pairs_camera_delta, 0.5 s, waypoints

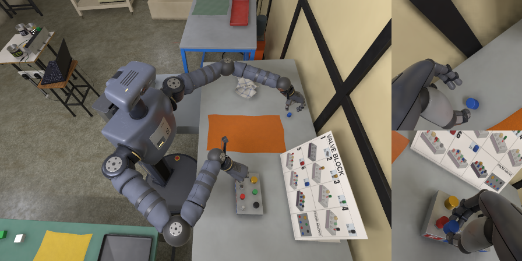R 208 214 972, 10 52 85, 96 17 -21, 14, tips 15 31 124, 23 62 125, 6 58 125, -10 43 56, -22 42 51. L 574 -127 1177, 10 52 85, -99 0 11, 45, tips 15 -17 125, 24 -77 126, 6 -77 125, -10 -40 66, -21 -39 60. Base. Camera 1919, -10 -52 -85

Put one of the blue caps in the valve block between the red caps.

R: position x=+19 y=+47 z=-13 rotation rx=-0.1 ry=+0.9 rz=+1.1 grip=-14 thumb thumb_x=+1 thumb_y=+8 thumb_z=-2 index index_x=-1 index_y=-5 index_z=-2 middle middle_x=+0 middle_y=-3 middle_z=-1 ring ring_x=+0 ring_y=+0 ring_z=+0 little little_x=+1 little_y=-1 little_z=+0 | L: position x=+0 y=+0 z=+0 grip=+1 thumb thumb_x=+0 thumb_y=+0 thumb_z=+0 index index_x=+0 index_y=-1 index_z=+0 middle middle_x=+0 middle_y=-1 middle_z=+0 ring ring_x=+0 ring_y=+0 ring_z=+0 little little_x=+0 little_y=+0 little_z=+0
